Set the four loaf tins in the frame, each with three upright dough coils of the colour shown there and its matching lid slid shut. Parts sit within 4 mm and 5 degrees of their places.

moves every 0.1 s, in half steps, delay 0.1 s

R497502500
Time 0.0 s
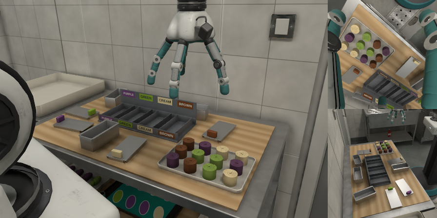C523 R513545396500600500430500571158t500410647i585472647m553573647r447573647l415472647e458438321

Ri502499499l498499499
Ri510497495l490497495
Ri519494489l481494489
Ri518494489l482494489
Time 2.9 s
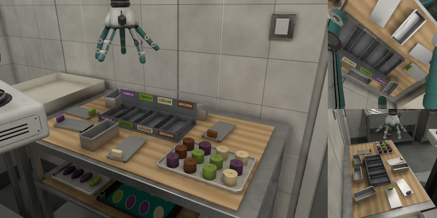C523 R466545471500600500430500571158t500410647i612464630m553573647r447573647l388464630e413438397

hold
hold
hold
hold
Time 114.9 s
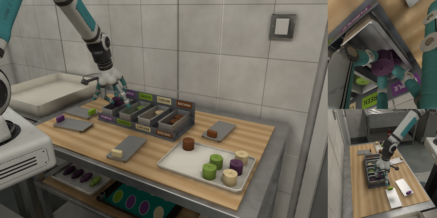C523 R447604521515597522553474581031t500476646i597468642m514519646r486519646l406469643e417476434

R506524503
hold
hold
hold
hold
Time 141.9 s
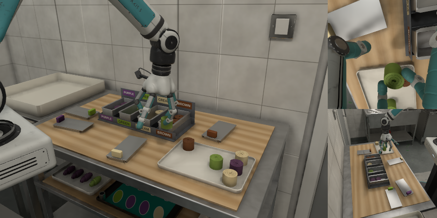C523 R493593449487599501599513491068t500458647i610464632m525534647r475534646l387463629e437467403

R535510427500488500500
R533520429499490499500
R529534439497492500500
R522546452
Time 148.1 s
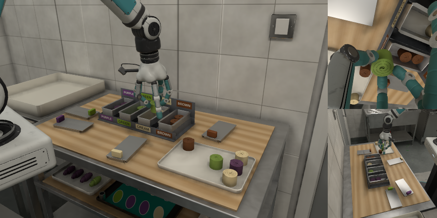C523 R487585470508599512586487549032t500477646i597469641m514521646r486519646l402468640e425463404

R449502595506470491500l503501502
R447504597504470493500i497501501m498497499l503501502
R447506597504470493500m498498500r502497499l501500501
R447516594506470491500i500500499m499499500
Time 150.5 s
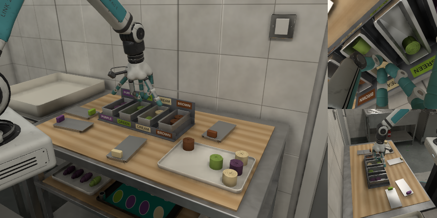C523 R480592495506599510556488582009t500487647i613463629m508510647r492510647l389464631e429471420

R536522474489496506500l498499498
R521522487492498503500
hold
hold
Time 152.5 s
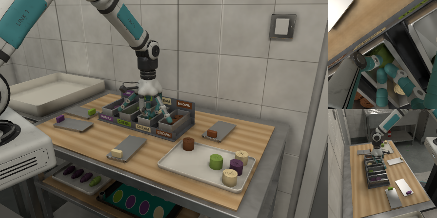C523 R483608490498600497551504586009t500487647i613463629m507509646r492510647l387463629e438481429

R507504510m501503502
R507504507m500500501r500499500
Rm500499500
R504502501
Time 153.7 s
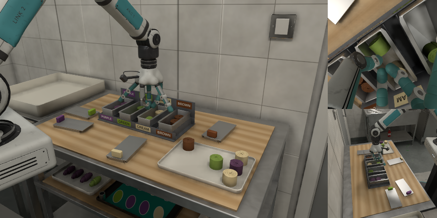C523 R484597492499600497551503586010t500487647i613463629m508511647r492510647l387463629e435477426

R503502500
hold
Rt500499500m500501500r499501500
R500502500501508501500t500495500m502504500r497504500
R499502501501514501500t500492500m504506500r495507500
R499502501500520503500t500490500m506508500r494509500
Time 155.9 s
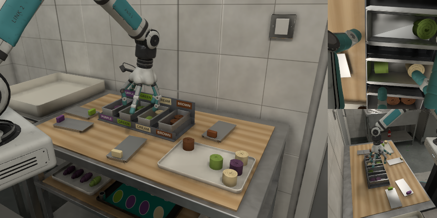C523 R475597495485599503599515502108t500438647i613463629m537550647r464550647l387463629e435477426

R494502503497530506500
R494504503497528506500
R496504501497524506500
R496504501499520504500
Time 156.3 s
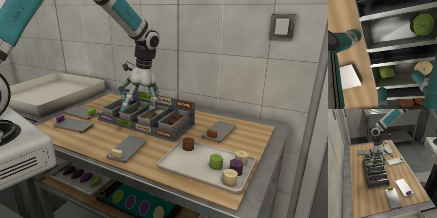C523 R473598495482598504597518483108t500438647i613463629m537550647r464550647l387463629e435477426

R499504501499516504500
R501504501499510501500
R503502500
hold
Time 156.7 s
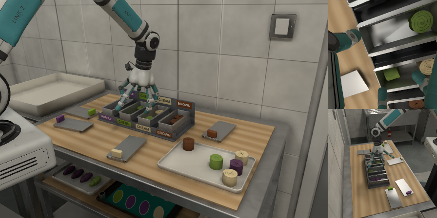C523 R472598495481598505594520473108t500438647i613463629m537550647r464550647l387463629e435477426

hold
hold
R503506500
R503512500
R503514500
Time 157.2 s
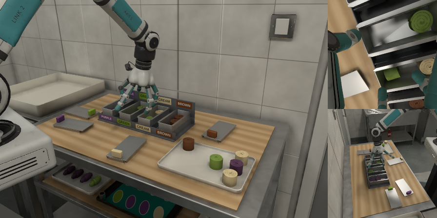C523 R472599495481598505594520473108t500438647i613463629m537550647r464550647l387463629e436478426

R501514499
R503514497
R503514497
R503512500
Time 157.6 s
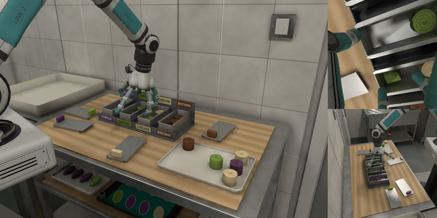C523 R472601495481598505594520474108t500438647i613463629m537550647r464550647l387463629e436478427

R503512500
R503512500
R503514500
R503514500
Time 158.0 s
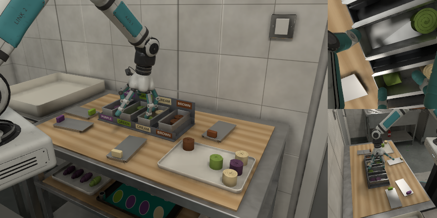C523 R472603495481598505594520474108t500438647i613463629m537550647r464550647l387463629e437479428

R503514500
R503514500
R503514500
R503512500r499500500
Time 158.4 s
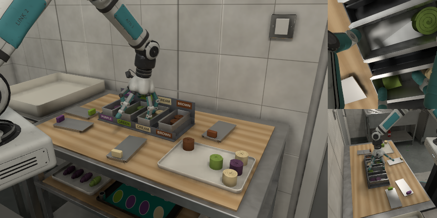C523 R472606495481598505594520474108t500438647i613463629m537550647r464550647l387463629e438481429

R503512500
R503514500
R503502500
Rr499503500
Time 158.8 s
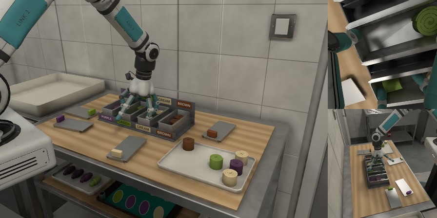C523 R472608495482598505595519473107t500438647i613463629m537550647r464548647l387463629e438481429

hold
hold
hold
hold
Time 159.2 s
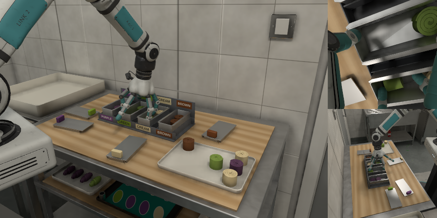C523 R472607495481598505594519473107t500438647i613463629m537550647r464550647l387463629e438481429

hold
Rr498502499
R503506500500500503500
R503510500t500501500m499499500r499501500
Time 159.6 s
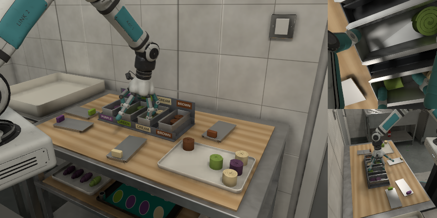C523 R472607495481598505594520473107t500438647i613463629m537550647r464549646l387463629e438481429

R506514500
R504516499r501499500
R506512500501502499500t500501500l501500500
R506508500503504497500t500505500i497501503m498497500r502498500l502501502
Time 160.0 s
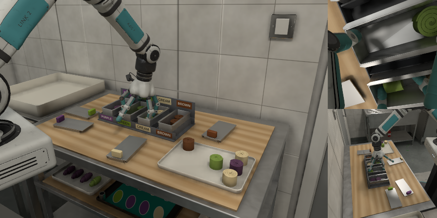C523 R472609496481598505594519473103t500439647i613463629m536550647r466546646l387463629e438482430

R506506503503504497500t500505500i494502505m497496500r502498500l504502504
R506506503503504497500t500505500i494502505r502498500l504501503
R504504501501504496500t500505500i494502505m497496500r503497500l504501503
R504504499500504494500i494502505m497496500l503501502
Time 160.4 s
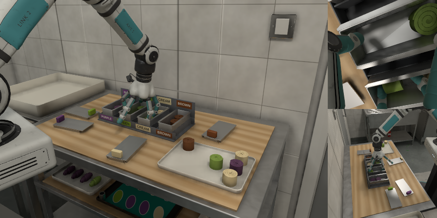C523 R473610496484599506594517470094t500445647i606465634m533546647r468543647l393465635e438482430

R504504499500504494500t500505499i494502505m497496499r503496499l505502504
R503504500503504494500t500504499i496502503m497496499r503496499l505502504
R503504500503504494500t500501500i510497492m499499500r501499500l492497493
R503504497500504494500t500503501m498497501r502498501
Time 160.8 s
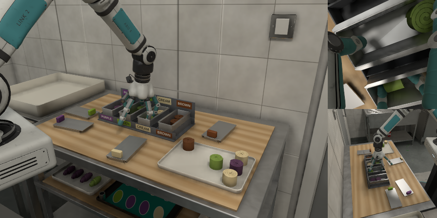C523 R473611496489599508594513467084t500450646i604466637m530541646r471539646l396466637e437481429

R503504497500504494500t500504501m497496501r502498501
R503504497501504496500t500505500m497496500r502496500
R503502497501504496500t500505500m497496500r502496500
R504502496t500503499m498498499l500501500
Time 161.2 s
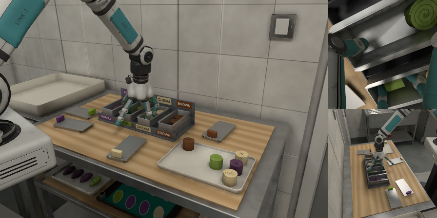C523 R474611495493599508593510465075t500455647i611464631m527537647r474537647l388463629e436480429

R504504496t500505499i499500501m497496499r502496499l505502505
R504504496t500504499i497501503l506502505
R506504497t500504499i496501504m498497499r501497499l506502505
R506502497i496501504m499498500l505502504
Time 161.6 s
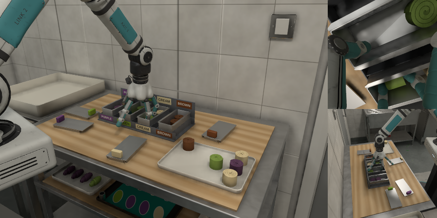C523 R474611495493599508593509465066t500460646i609465633m525534646r477533646l393465634e436479429

Rt500502500m498498500r500498500l506502505
Rt500502500i498501502m498498500r500498500l506502504
Rt500502500i498501502m498498500r500498500l504501503
Rt500502500m498498500r501498500
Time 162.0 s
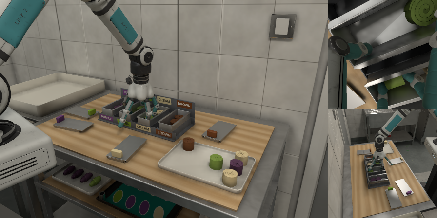C523 R474611494493599508593509465062t500462645i605466636m524532646r478532646l399468639e436479428

Ri499500501r501498500l503501501
Rt500502500m498498499r501497500l501500501
Rm497498499l502500501
Rm497497500r501497500
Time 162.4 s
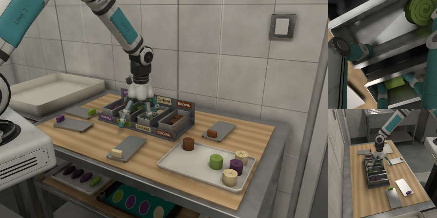C523 R474611494493599508593509465059t500464645i604466637m524531646r478530646l400468640e436479428

Rt500501500r502498500l500500499
Rt500502500m497498500l501501500
Rm497497499r502497499
Rt500498501i505499496m499500500r500500501l485495489
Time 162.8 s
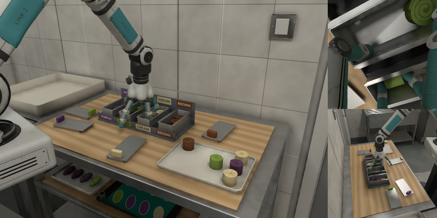C523 R474611494493599508593509465057t500465646i604466637m523531647r478530646l403468640e436479428

Rt500497501
Rt500497501i505498496m498499500
Rt500499501i504498496m498499500
R503500500i504499496l499500499
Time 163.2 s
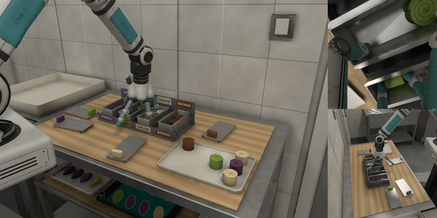C523 R474611494493599508593509465060t500462647i609464633m523531647r478530647l387463629e436479428

R503496500t500501500m497499500
R503490500i504499496r500500499
R503484500i502499498
R504476499m498499499r501500499
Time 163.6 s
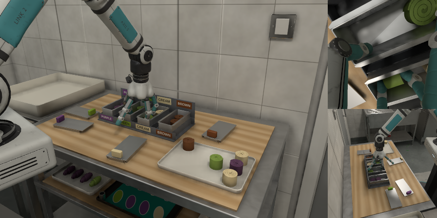C523 R474609494493599508593509464059t500463647i609465633m522531647r477530647l387463629e435478428

R506468500
R507462499i504499496m498499499r502500499
R507460499
R506462497
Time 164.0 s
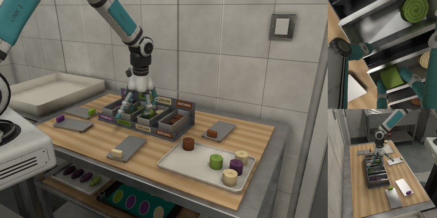C523 R475601494493599508593509464059t500463647i609465633m521530646r477531646l387463629e433475424

R506468497r503499500
R504478499
hold
Rm499500500
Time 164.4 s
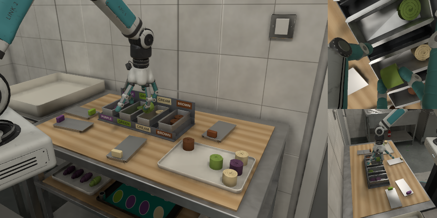C523 R475596494493599508593509464059t500463647i609465633m522530646r477530647l387463629e432473422

R503502500
Rr503499500
hold
R497498497
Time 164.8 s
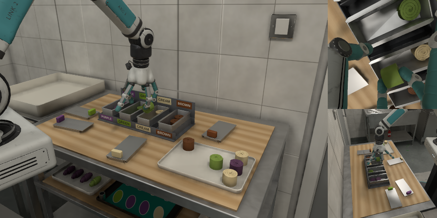C523 R475596494493599508593509464059t500463647i609465633m522530647r478530647l387463629e432473422

R489492494
R476492488500498500500r503500499
R466496481500494500500
R454500475500488500500
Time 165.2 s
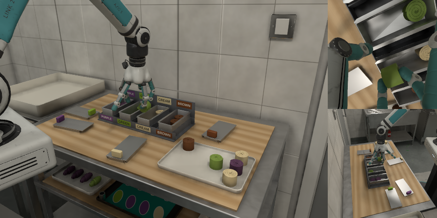C523 R470594491493599508594509466058t500463647i609465633m522530647r478530647l387463629e429470419

R447502471500482500500
R440502467500480500500r502499499
R436500465500478500500m498501499
R435500464500478500500
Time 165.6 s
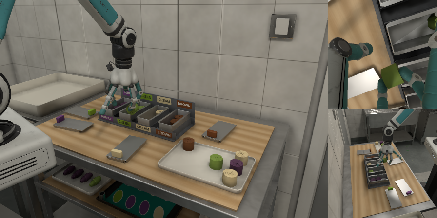C523 R455594484493599508598508482059t500463647i609465633m522530646r479530646l387463629e422465414

R435500464499478501500
R436506465499478501500
R439512465499478501500
R444526468500478500500
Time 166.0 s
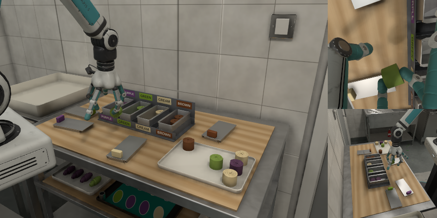C523 R442595477492599506600508496059t500463647i609465633m522531646r479530646l387463629e415462408

R453540471500480500500r501500500
R469552481500486503500m497499500
R486556492500494503500
R497552497
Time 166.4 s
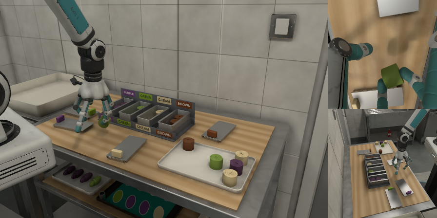C523 R434605473491599505599509507059t500463647i609465633m522530646r478530646l387463629e415463412

R501544499500500500500
R501534499
R503524500m498500500
R503514500t500496500m500503500r499503500
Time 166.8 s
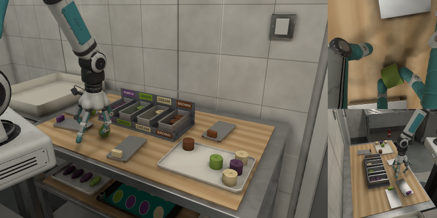C523 R434613473491599505599509507059t500463647i609465633m522530647r478530647l387463629e418466417

Rt500493500m503507500r497507500
R503502500t500492500m505509500r495509500
Rm505506500r496506500
Rm503502500r497502500
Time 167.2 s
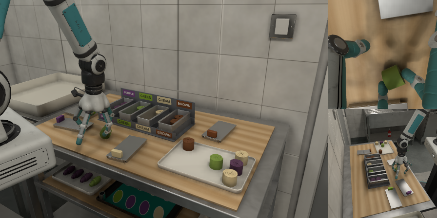C523 R434613473491599505599509507076t500455647i609465633m526538647r474538647l387463629e418466418

Rr499499500
hold
R504500499
R504494499
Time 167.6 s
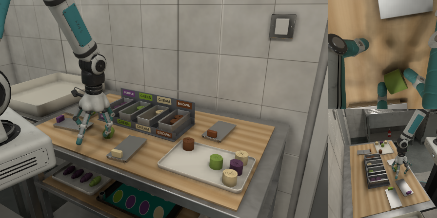C523 R434613473491599505599509507077t500454647i609465633m527538647r472538647l387463629e418466418

R503486500
R503474500
R503464500t500502500m500499500r501499500
R509462508496500501500t500505500m498496500r503497500
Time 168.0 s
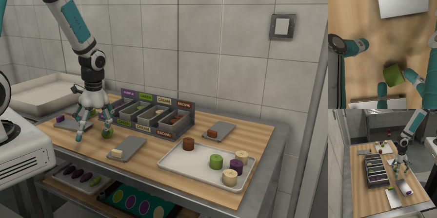C523 R434608473491599505599509507076t500454647i609465633m527538647r473537647l387463629e416464414

R513464521490500502500t500508500m496493500r505494500
R519468532484500502500m494492500r506492500
R523470537482500502500t500506500m497496500r503496500
R523478537483500500500t500505500m497496500r503496500
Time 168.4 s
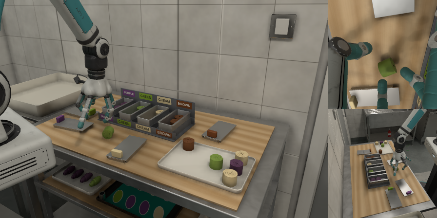C523 R437600478490599495599510506059t500463647i609465633m522531647r478531647l387463629e416465416

R520486534484500502500t500504499m498498499r501498499l501500501
R513496521490500502500t500501500m499500500r500499500l500500499
R509500508m499499500r501499500l500500499
Rm499499500r501499500l499500499
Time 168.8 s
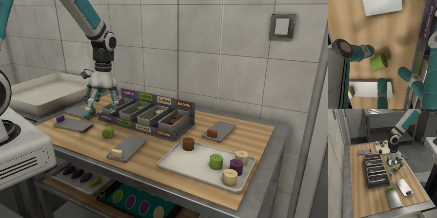C523 R440599483490599488599511505055t500466647i609465633m521529646r479529646l388464630e418468421

Rr501499500
hold
R503502497501512499500
R506502491503528494500
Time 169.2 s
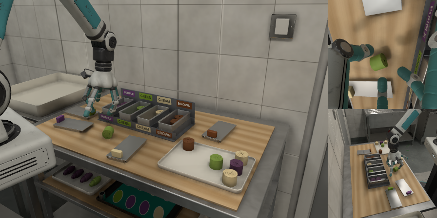C523 R440599483490599489599511502053t500465647i609465633m520528646r480528646l387463629e418468420

R510500487504544493500
R511500486507554493500
R511502483508560494500
R511502480508564494500
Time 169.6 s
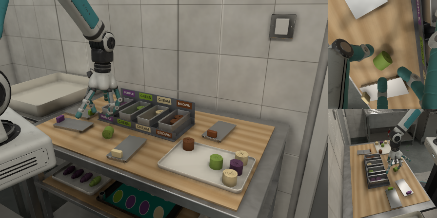C523 R441599480492600497594506465053t500465647i609465633m520528646r480528646l387463629e417465415

R513502481510564496500
R511500483511564497500
R511502483510564498500
R511502483510564501500
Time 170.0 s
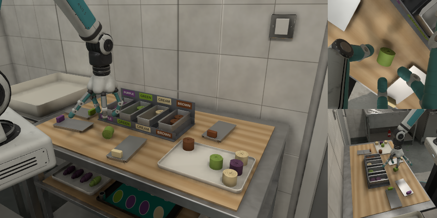C523 R443599476496600507567508426053t500465647i609465633m520528646r480528646l387463629e415462409

R511504483511564503500
R511506483511564503500
R510510484511562506500
R508514486513560507500
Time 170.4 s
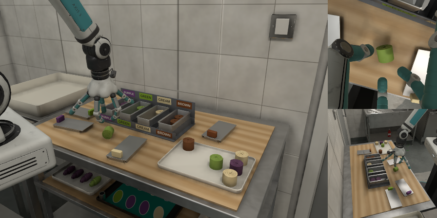C523 R445600473499599517526517405053t500465647i609465633m520528646r480528646l387463629e414460405

R507514490511554506500
R506512494510544507500
R504510499506526506500
R504506499501510501500
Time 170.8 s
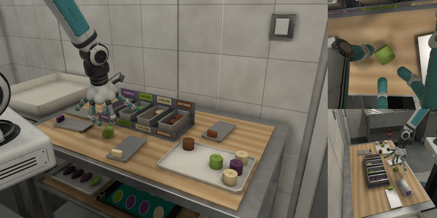C523 R446602472501597524493524403053t500465647i609465633m520528646r480528646l387463629e415460404

hold
hold
R500514500
R499526501
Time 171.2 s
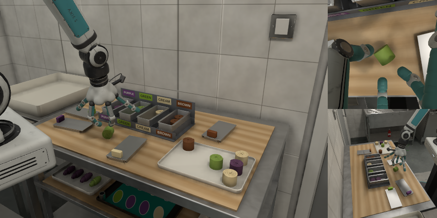C523 R445604472502597524492524403053t500465647i609465633m520528646r480528646l387463629e415460404

R501538501
R503544500
R503540500
R503532500
